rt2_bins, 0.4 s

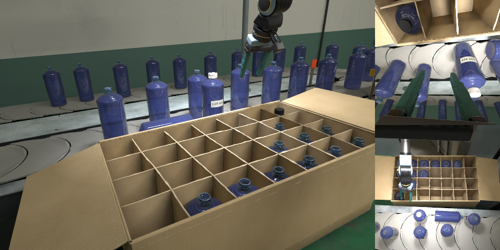R 582 -743 225, 27 -41 -87, 83 56 -1, 52. Camera 471 110 390, 36 -85 -39, -93 -37 -5

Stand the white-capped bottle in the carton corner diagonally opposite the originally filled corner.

0 194 143 147 139 135 150 88
